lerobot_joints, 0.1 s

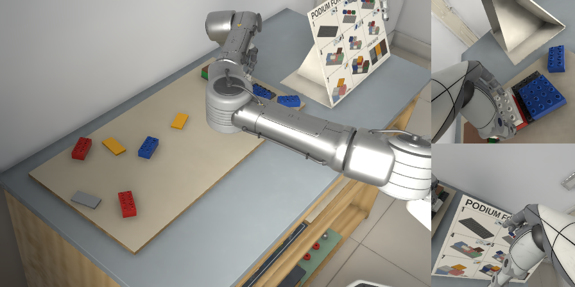R joints 83 60 -40 101 -109 100 -128, 610 -177 299, 0 0 -100, 100 0 0, 104, tips 9 -10 133, 25 112 135, 7 113 135, -11 113 131. L joints 75 46 -64 78 103 -60 -31, 750 126 65, 0 0 -100, -30 95 0, 40, tips 12 -10 134, 16 -85 135, 7 -48 68, -11 -47 60. Torso joints 576. Base. Camera -295 985 979, 60 -45 -66, -54 -84 9
{"right_j1.pos": 83.2, "right_j2.pos": 60.4, "right_j3.pos": -40.5, "right_j4.pos": 101.1, "right_j5.pos": -108.6, "right_j6.pos": 99.6, "right_j7.pos": -128.0, "right_grip.pos": 100, "right_thumb_x.pos": 8.8, "right_thumb_y.pos": -10.0, "right_thumb_z.pos": 133.1, "right_index_x.pos": 24.9, "right_index_y.pos": 112.2, "right_index_z.pos": 134.9, "right_middle_x.pos": 6.5, "right_middle_y.pos": 112.7, "right_middle_z.pos": 135.3, "right_ring_x.pos": -11.4, "right_ring_y.pos": 113.1, "right_ring_z.pos": 131.3, "left_j1.pos": 75.5, "left_j2.pos": 46.0, "left_j3.pos": -63.9, "left_j4.pos": 78.4, "left_j5.pos": 102.9, "left_j6.pos": -60.1, "left_j7.pos": -30.5, "left_grip.pos": 39, "left_thumb_x.pos": 12.0, "left_thumb_y.pos": -10.5, "left_thumb_z.pos": 134.0, "left_index_x.pos": 16.2, "left_index_y.pos": -84.8, "left_index_z.pos": 135.3, "left_middle_x.pos": 6.9, "left_middle_y.pos": -48.5, "left_middle_z.pos": 67.7, "left_ring_x.pos": -10.7, "left_ring_y.pos": -47.0, "left_ring_z.pos": 60.1, "t1.pos": 576.3, "forward.pos": 0.0, "left.pos": 0.0, "turn_left.pos": 0.0}

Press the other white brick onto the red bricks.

{"right_j1.pos": 83.2, "right_j2.pos": 60.4, "right_j3.pos": -40.5, "right_j4.pos": 101.1, "right_j5.pos": -108.6, "right_j6.pos": 99.6, "right_j7.pos": -128.0, "right_grip.pos": 100, "right_thumb_x.pos": 8.8, "right_thumb_y.pos": -9.9, "right_thumb_z.pos": 133.1, "right_index_x.pos": 24.9, "right_index_y.pos": 112.2, "right_index_z.pos": 134.9, "right_middle_x.pos": 6.5, "right_middle_y.pos": 112.7, "right_middle_z.pos": 135.4, "right_ring_x.pos": -11.4, "right_ring_y.pos": 113.0, "right_ring_z.pos": 131.4, "left_j1.pos": 75.3, "left_j2.pos": 46.1, "left_j3.pos": -63.9, "left_j4.pos": 78.6, "left_j5.pos": 102.9, "left_j6.pos": -60.0, "left_j7.pos": -30.6, "left_grip.pos": 24, "left_thumb_x.pos": 12.1, "left_thumb_y.pos": -27.8, "left_thumb_z.pos": 132.6, "left_index_x.pos": 17.4, "left_index_y.pos": -70.0, "left_index_z.pos": 133.4, "left_middle_x.pos": 6.9, "left_middle_y.pos": -47.8, "left_middle_z.pos": 68.1, "left_ring_x.pos": -10.6, "left_ring_y.pos": -46.4, "left_ring_z.pos": 60.2, "t1.pos": 576.2, "forward.pos": 0.0, "left.pos": 0.0, "turn_left.pos": 0.0}
